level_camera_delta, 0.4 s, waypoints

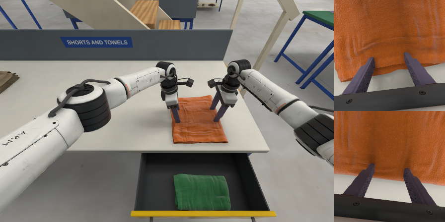R 243 533 441, -8 100 0, 0 0 100, 69. L 54 533 436, 23 97 0, -1 0 -100, 70. Base. Head 0 49. Camera 1356, 0 76 65, 100 0 0

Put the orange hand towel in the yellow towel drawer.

R500503500500500499501 L502507499500500500499 B500500500
